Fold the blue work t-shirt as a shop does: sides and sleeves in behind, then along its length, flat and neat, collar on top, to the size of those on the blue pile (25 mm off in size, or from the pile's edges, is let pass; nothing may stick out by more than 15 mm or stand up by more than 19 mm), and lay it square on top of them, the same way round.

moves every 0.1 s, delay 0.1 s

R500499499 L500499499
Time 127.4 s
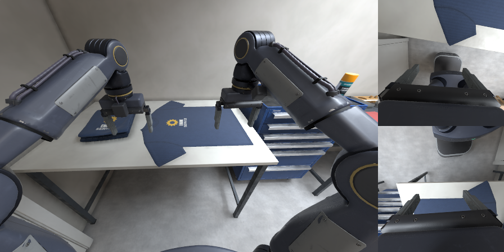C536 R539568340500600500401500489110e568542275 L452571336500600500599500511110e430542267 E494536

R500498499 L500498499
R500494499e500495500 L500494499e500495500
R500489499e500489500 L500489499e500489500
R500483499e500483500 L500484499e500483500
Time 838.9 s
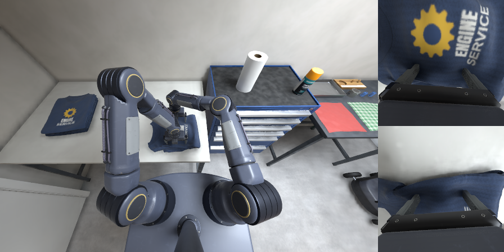C557 R477691379500600497600500503110e536604337 L479692338500600507600500503110e455560319 E500557

R486502498 L485501498
R488502499 L487501498
R489502499 L489501499
R491502498 L491501499
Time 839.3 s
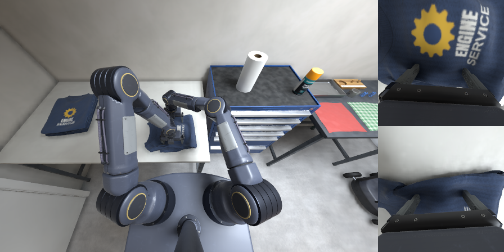C557 R472691379500600497600500503110e531606336 L474691338500600507600500503110e452560318 E500557

R493502498 L493501499
L495502499
hold
L499501499
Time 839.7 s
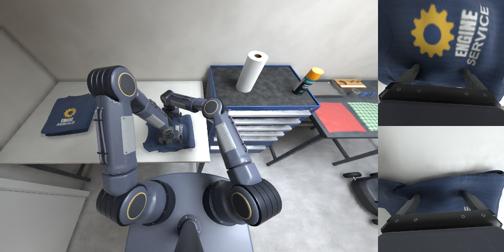C557 R470691379500600497600500503110e528607335 L472692338500600507600500503110e450560318 E500557

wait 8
B500504500
B500514500
B500528500
B500542500
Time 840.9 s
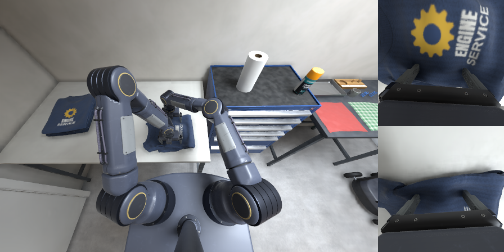C557 R470691379500600497600501503110e527607335 L471691338500600507600500503110e448560318 E500557

B500552500
B500559500
B500562499
B500564499
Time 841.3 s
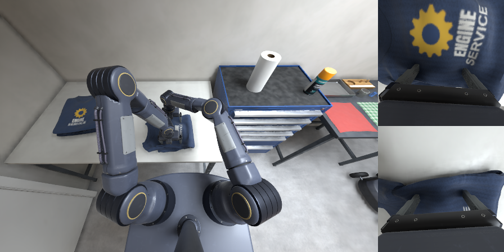C557 R470691379500600497600500503110e528607335 L471692338500600507600500503110e450559318 E500557

B500561500
B500555501
B500545500
B500533500
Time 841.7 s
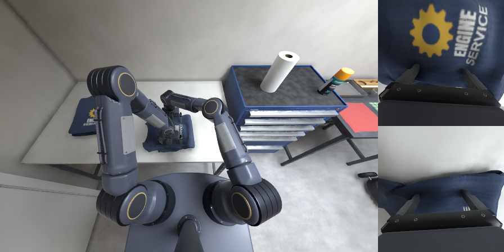C557 R470691379500600497600500503110e529607335 L472692338500600507600500503110e450559318 E500557

B500519500
hold
hold
hold
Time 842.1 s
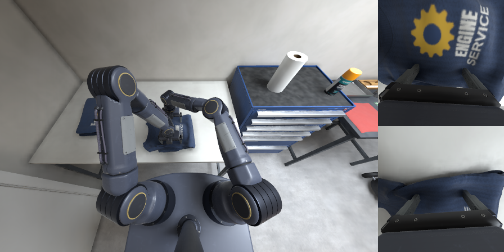C557 R471691379500600497600500503110e530607335 L472692338500600507600500503110e451559318 E500557

hold
hold
hold
R500499499500500500500 L500499499
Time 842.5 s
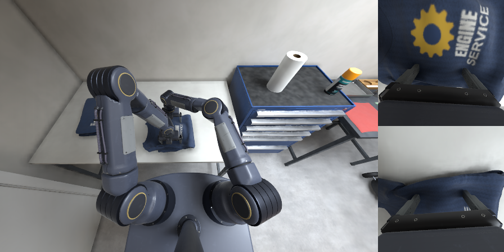C557 R470691379500600497600500503110e528607335 L472692338500600507600500503110e450559318 E500557

hold
hold
R501501499 L501501499
hold
hold
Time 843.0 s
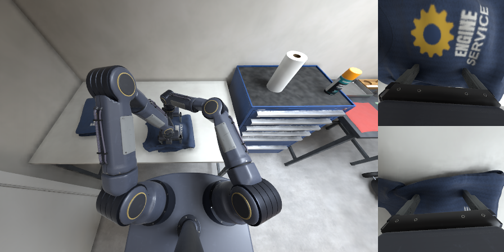C557 R470691379500600497600501503110e528607335 L472691338500600507600500503110e450559318 E500557

R502501499500502500500 L499501499500502500500
R503501499500504500500 L497501499500504500500
R504501499500505500500 L496501499500505500500
R505501498500505499500 L496501499500505500500
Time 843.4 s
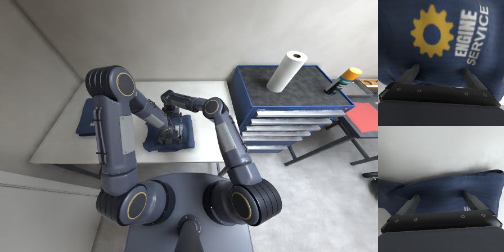C557 R470691379499600497600501500110e529607335 L471691338500600507600500500110e449559318 E500557

R506501498500506499500 L496501499500506500500
R507501498500507499500 L495501499500507500500
R507501498500508500500 L494501499500508500500
R507501498500509500500 L493501499500509500500
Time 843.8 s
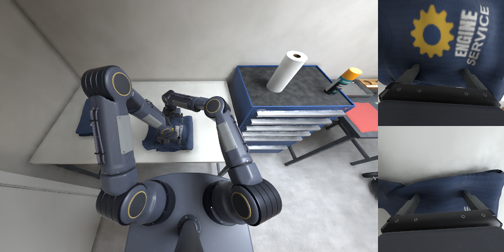C557 R472691379499600497600500491110e531605336 L469692338501600507600500491110e446560318 E500557

R508501498500510499500 L493501500500509500500
R509501498499510499500 L493501500501510500500
R509501497500510499500 L492500501501510500500
R509501496500511500500 L492500501500511501500
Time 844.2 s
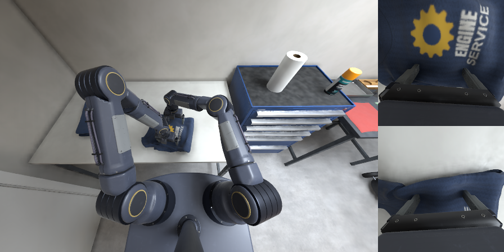C557 R475691379499600496598500478110e533604336 L466692339502600507597500478110e442560318 E500557

R509501495500512500500 L492501501500512501500
R509501495499512499500 L492501501500512500500
R509501494500512499500 L492501501500512500500
R510501494500513499500 L490501502500513500500
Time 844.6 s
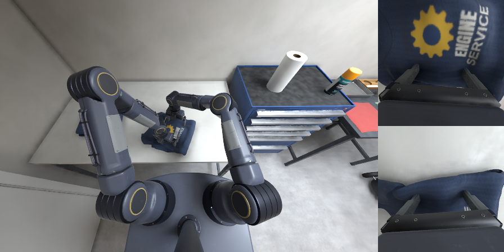C557 R478691377498600497593500463110e536601336 L463692339503600506593500462110e437561318 E500557

R510501493500513500500 L491500502500513500500
R509501493499514500500 L491500502500513500500
R510501492499514499500 L491501503500514501500
R510501491500514499500 L492501503500514501500
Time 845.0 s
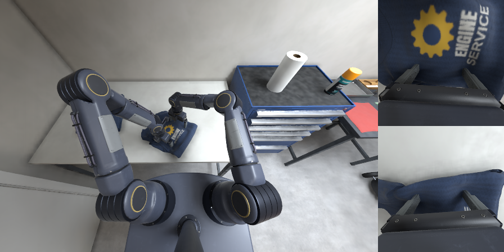C557 R481691375498600497584501446110e540598336 L460692340504600506584499446110e430562317 E500557

R509501490500514500500 L492501503500514500500
R509501490499514500500e509496500 L492500503501514500500
R508501489499514499500e507497500 L492500504501514500500
R508501489500514499500 L493501504500514500500
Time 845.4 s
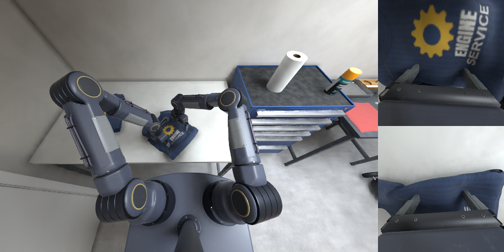C557 R484691372497600498572500431110e543594336 L456691342505600505572500430110e424564316 E500557

R508501488500514499500 L493501504500514500500
R508501488499514500500 L494501504500514500500
R507501487499514500500 L494500505500514501500
R507501487499514499500 L494501505500513501500
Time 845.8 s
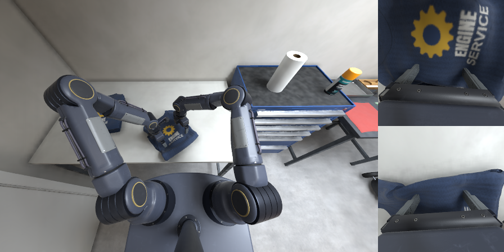C557 R487691368497600498558501418110e546591335 L454692344506600504557500418110e418567315 E500557

R506501487500514499500 L495500504500513500500
R505501486500513500500 L495500504500513500500
R505501487499513500500 L496501504501513500500
R504501487499513500500 L497501504501512500500
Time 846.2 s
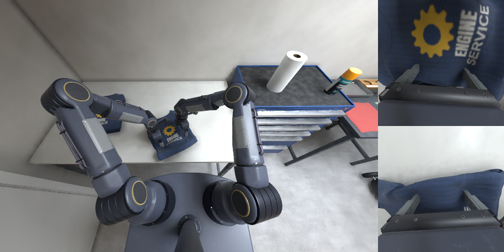C557 R489691363496600499542501409110e547586334 L452692346506600502541500409110e414569315 E500557

R504501487499512499500 L497500504500512500500
R504501487500511499500 L497500504500511500500
R503501488499510500500 L498501504500511500500
R503501488499510500500 L498501503500510501500
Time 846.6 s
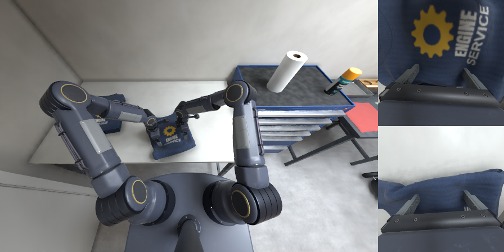C557 R490691358497600500526501403110e546583332 L451692348507600502526500403110e411571314 E500557

R503501489499510500500 L499500503500510501500
R502501489500509500500 L499500503501509500500
R501501489500509500500 L499501503501508500500
R501501490499508500500 L499501502500507500500
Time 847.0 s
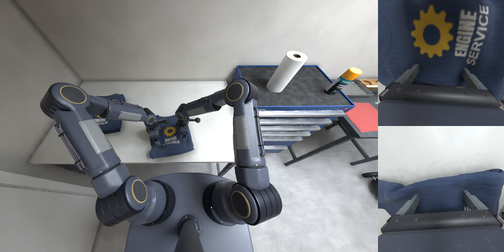C557 R490691355496600500513501401110e546580331 L450692349507600501513500401110e409572314 E500557

R501501491499507500500 L500500502500507500500e494507501
R502501492499506499500 L500500502500507500500
R501501492499505499500 L499501501500506500500
R501501493499505500500 L500501501500504500500
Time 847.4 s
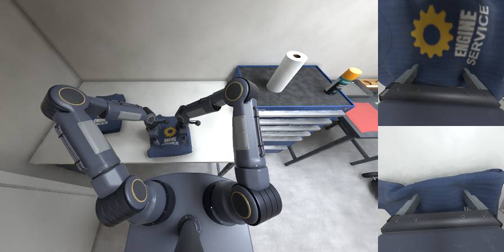C557 R491691352497600500504500400110e544578330 L450692350507600500503500400110e408574315 E500557

R501501495 L500500501501502500500
hold
hold
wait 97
R501501495 L500500497
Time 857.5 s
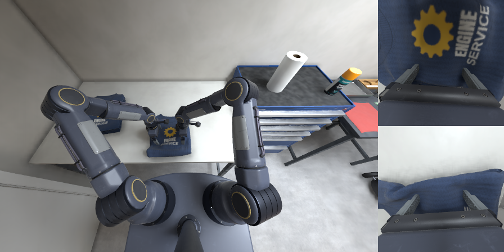C557 R491691351496600500501500400110e544577330 L450692350507600500501500400110e407575314 E500557

R501501491 L500500493500501500500
R501501488 L500501490
R501501486 L501501487
R501501484500501500500 L501500485
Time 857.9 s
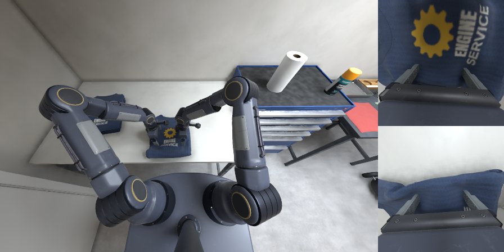C557 R491691348496600500501500400110e543576329 L450692348508600500500500400110e407574314 E500557

R502501482 L500500483
R501501481 L500500482
R501501480 L500501481
R501501479 L501501481500501500500
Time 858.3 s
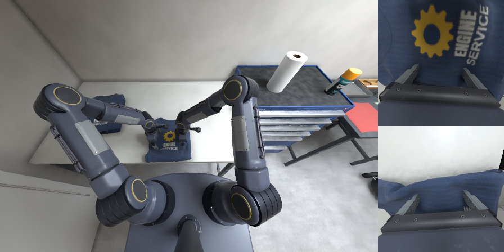C557 R491691342496600501500501400110e542573327 L450692341507600500500500400110e407572312 E500557

R501501479499501500500e498497498 L500500481
R501501480 L500500481
R501501482 L500501483
R501501483 L501501484
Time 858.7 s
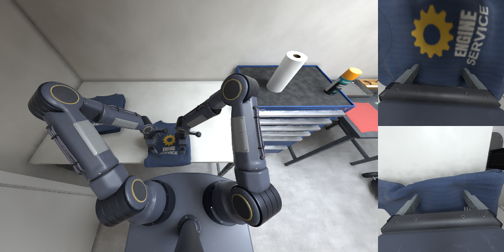C557 R491691334496600501499501400110e540571325 L450692334508600500499500400110e408569311 E500557

R501501485 L500500486
R501501487 L501500488
R501501490 L501501491
R501501494 L500501494
